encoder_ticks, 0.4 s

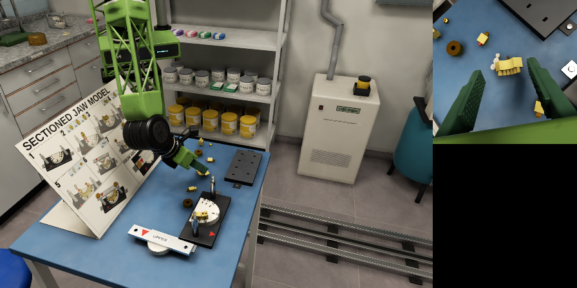R joints 3 61 93 45 55 -151, 870 93 908, -24 60 -77, 93 37 0, 60. Torso joints 816. Base. Camera 1601 -105 1513, -77 28 -57, 34 94 -1
2086,2744,3107,2562,2673,325,60,816,0,0,2048

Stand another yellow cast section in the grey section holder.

2084,2749,3110,2575,2664,326,60,816,0,0,2048
